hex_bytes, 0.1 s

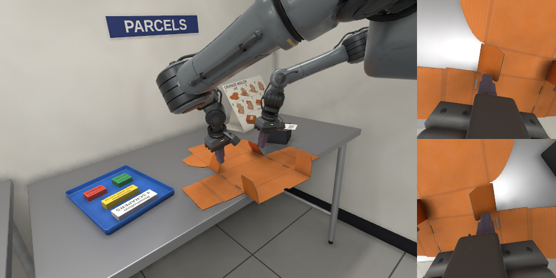R 194 425 972, -24 97 10, 84 15 51, 0. L 9 426 860, 3 97 26, 85 -16 51, 0. Base. Camera 490, -3 36 93, 100 9 0

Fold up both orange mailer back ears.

7C581F7D77F07E4803FFF7C67DD7D98167E27FFFFF800800800
